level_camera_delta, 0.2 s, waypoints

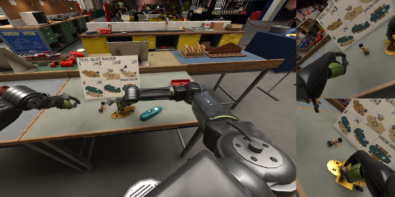R -181 505 412, -18 98 -11, -53 0 85, 4, tips 15 34 124, 16 63 125, 7 45 63, -10 42 56, -22 42 51. L -403 413 336, -1 100 0, 18 0 -98, 0, tips 33 -78 94, 29 -110 121, 6 -41 64, -10 -38 58, -22 -38 54. Base. Head -30 43. Camera 529, 0 69 73, 100 0 0

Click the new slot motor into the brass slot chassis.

R500507500500500500496t503524490i504475490m500500500r500500500l501499501 L500500500500500500500t500500501i500500500m500500500r500500500l500501501 B500500501
